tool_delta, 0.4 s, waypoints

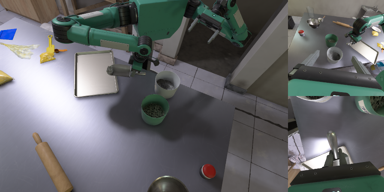R -5 724 635, -24 97 1, -9 -1 -100, 17. L 332 519 740, -58 54 -61, -75 -4 67, 110. Camera 1786, 7 83 55, 100 -8 0

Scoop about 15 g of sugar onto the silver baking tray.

R419488537497511479483 L500500500500500500500
